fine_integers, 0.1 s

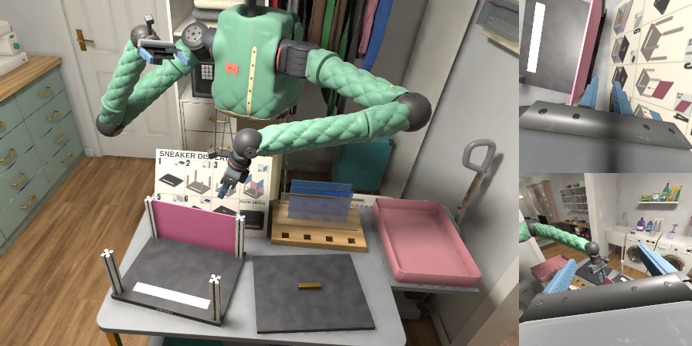R 575 -62 1402, 54 84 -7, 83 -52 20, 110. L 702 182 1057, 8 -37 -93, -98 -18 -1, 26. Base. Camera 1466 571 1767, -76 -27 -59, -37 93 5
57468,-6240,140241,-16361,-11190,-17037,11000,70250,18160,105653,22040,-18370,4374,2574,0,0,0

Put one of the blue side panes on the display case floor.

57490,-6170,140239,-16372,-11190,-17036,11000,66361,22287,105560,22195,-18193,4416,2573,0,0,0
